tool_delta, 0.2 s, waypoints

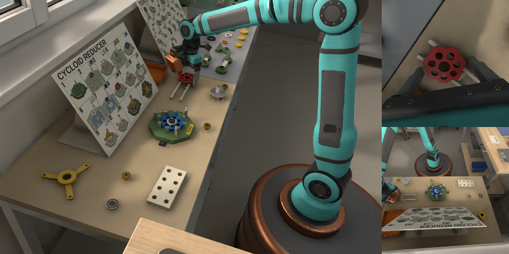R 54 710 1179, 0 100 0, 62 0 -78, 100. Camera 1465, 6 64 76, 100 -10 0

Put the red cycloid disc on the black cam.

R500500499500500500460
